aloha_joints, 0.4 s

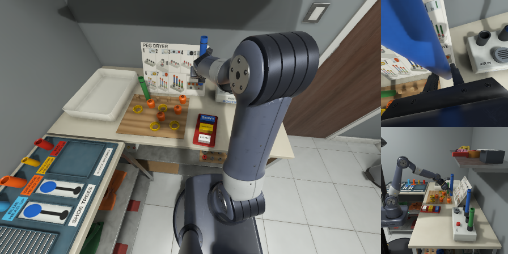R joints -13 28 86 -25 25 35, 645 95 197, 70 -2 -72, -4 -100 0, 31. Torso joints 480. Base. Head 0 56. Camera 12 154 643, 56 0 -83, 0 -100 0
[-0.229, 0.488, 1.497, -0.443, 0.437, 0.602, 0.28, 0.480, 0.000, 0.000, 0.000, 0.000, 0.978]

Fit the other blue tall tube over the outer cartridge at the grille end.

[-0.035, 0.566, 1.373, -0.194, 0.434, 0.266, 0.24, 0.480, 0.000, 0.000, 0.000, 0.000, 0.978]
